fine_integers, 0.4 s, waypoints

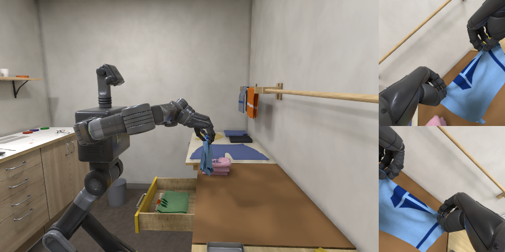R 518 -74 1124, 31 2 -95, 95 8 31, 0, tips 17 44 121, 21 58 125, 4 58 125, -13 53 122, -28 55 110. L 516 105 1124, 30 -9 -95, -91 27 -31, 0, tips 17 -44 122, 21 -59 125, 4 -57 125, -12 -53 122, -27 -55 109. Base. Camera 499 -1132 1390, -6 98 -18, 100 6 -1
51786,-7391,112386,19724,21335,3303,0,1706,4436,12148,2149,5818,12545,401,5817,12475,-1260,5321,12154,-2772,5518,10959,51632,10547,112375,-17553,23482,-3832,0,1664,-4414,12191,2119,-5864,12528,397,-5733,12464,-1210,-5276,12199,-2712,-5498,10907,0,0,0

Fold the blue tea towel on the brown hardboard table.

52001,-7579,112251,19757,21353,3299,0,1716,5466,11717,2075,4797,12198,429,5374,12279,-1261,5315,12155,-2757,5604,10960,51843,10368,112273,-17567,23496,-3786,0,1742,-5613,11678,2042,-4777,12121,424,-5277,12262,-1211,-5268,12199,-2719,-5492,10908,54,-36,-2
